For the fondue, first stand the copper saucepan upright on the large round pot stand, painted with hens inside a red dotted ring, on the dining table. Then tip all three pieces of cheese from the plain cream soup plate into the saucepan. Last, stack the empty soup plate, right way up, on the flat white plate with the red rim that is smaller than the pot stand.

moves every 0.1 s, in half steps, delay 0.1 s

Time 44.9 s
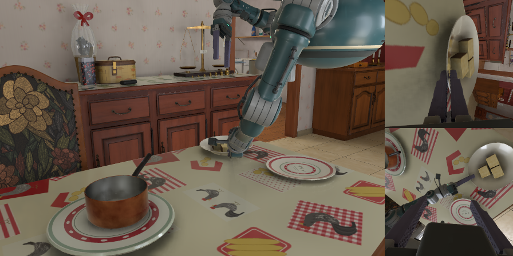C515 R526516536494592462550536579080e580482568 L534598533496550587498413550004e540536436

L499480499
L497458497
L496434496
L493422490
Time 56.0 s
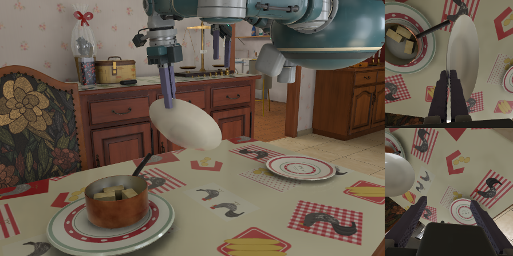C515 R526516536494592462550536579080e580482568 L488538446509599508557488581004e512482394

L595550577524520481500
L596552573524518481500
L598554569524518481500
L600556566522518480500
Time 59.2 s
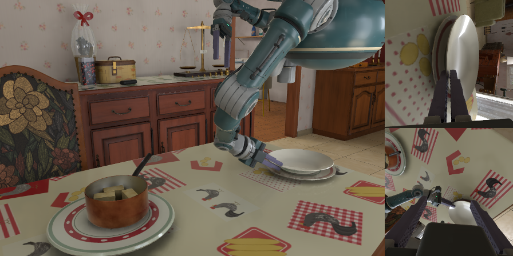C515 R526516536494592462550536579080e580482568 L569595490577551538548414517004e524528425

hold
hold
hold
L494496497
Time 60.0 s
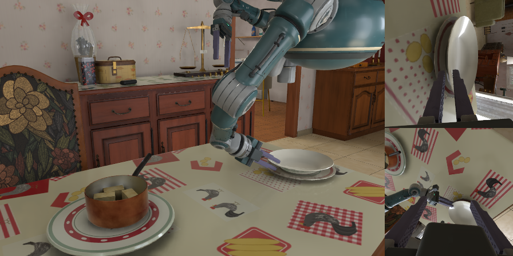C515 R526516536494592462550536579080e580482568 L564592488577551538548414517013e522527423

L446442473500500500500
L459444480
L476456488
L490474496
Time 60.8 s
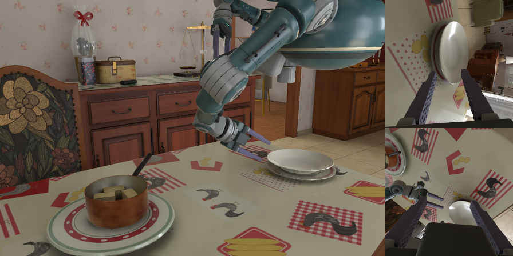C515 R526516536494592462550536579080e580482568 L554579483577552538549414518045e515518415

hold
hold
hold
hold
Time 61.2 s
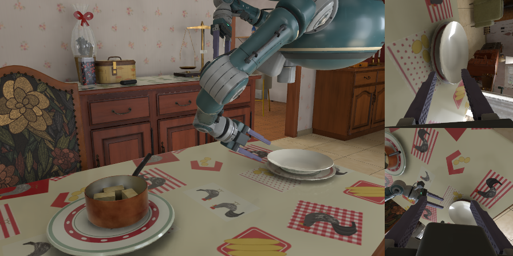C515 R526516536494592462550536579080e580482568 L554580483577551538549414518045e515518415

hold
hold
hold
hold
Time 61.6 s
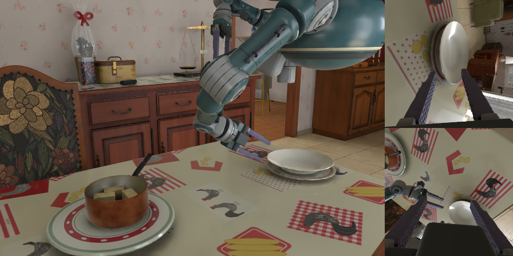C515 R526516536494592462550536579080e580482568 L554580483577551538549414518045e515518415

done
